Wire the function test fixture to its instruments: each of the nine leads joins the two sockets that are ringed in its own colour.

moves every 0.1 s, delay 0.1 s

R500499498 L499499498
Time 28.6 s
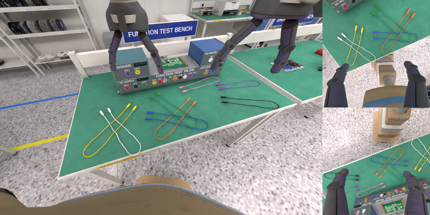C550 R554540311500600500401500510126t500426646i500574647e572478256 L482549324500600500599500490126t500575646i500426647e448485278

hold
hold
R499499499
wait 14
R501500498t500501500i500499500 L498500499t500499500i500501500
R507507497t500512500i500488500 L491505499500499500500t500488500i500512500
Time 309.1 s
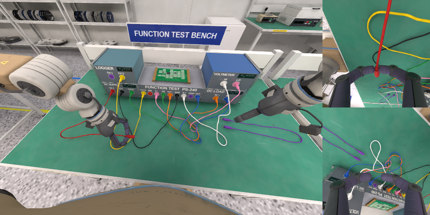C550 R570582301489596527408500462018t500482630i500517630e626516261 L468609297536593497494505600007t500513630i500490630e389532295

L522489527500466506500t500484489i500524482e542480518
L523494535501465505500t500483488i500526479e545483516
L522497542501465504500t500482487i500527478
L517500546503466502500t500480486i500528477
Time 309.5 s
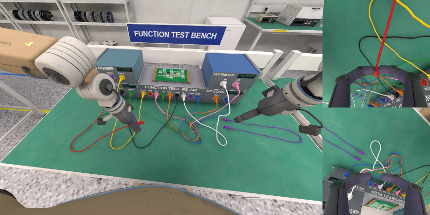C550 R570582301489596527408500462018t500482630i500517630e626516262 L477605310525596512446503584007t500513630i500490630e406523303

L511503548504466501500
L506508549505465499500
L503514549506464498500
L502519542507468498500
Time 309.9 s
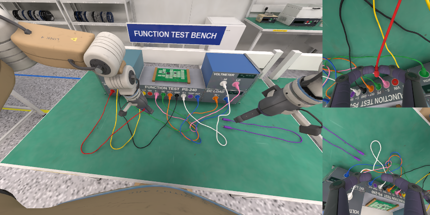C550 R570582301489596527408500462018t500482630i500517630e626516261 L481608331514595527413499549006t500512630i500489631e420524306

L501523535507471498500
L500523525506479498500
L499520518504487498500e514516503
L498513510502494498500e507510502
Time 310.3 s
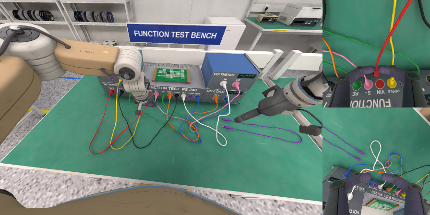C550 R570582300489596527408500462018t500482630i500517630e626516261 L482617345504593537401499514006t500512630i500489631e430532309

L499506503t500482487i500528478e503505501
L498501500501499500500t500484489i500525481
L499499499501500500500t500487492i500521486
Lt500491494i500516490
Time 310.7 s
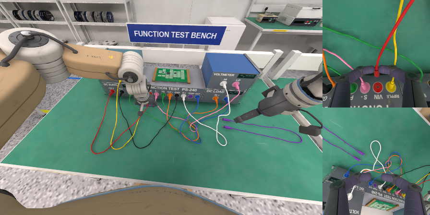C550 R570582300489596527408500462018t500482630i500517630e626516261 L482620347504592539401500510006t500512630i500489631e432534309

hold
hold
hold
L498499498
hold
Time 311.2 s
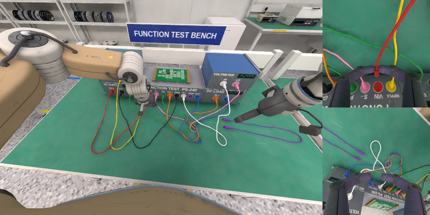C550 R570582300489596527408500462018t500482630i500517630e626516261 L482620347504592539401500511007t500512630i500489631e432534309

L498499499
hold
hold
L500494507503498500500
L501490515506497499500
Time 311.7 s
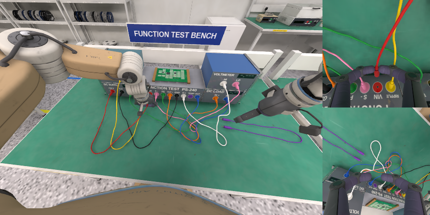C550 R570582300489596527408500462018t500482630i500517630e626516261 L482620347504592539401500511007t500512630i500489631e432534309

L501492518505498499500
L501497516
L500500513501500500500
L500501510
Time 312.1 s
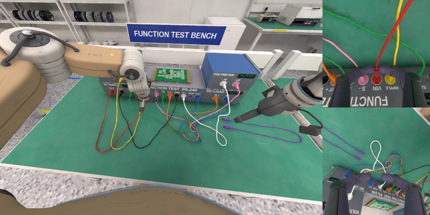C550 R570582301489596527408500462018t500482630i500517630e626516261 L483618354504590544400500508007t500512630i500489631e433534309

L500500508
L500500507
L499499506
L499499505
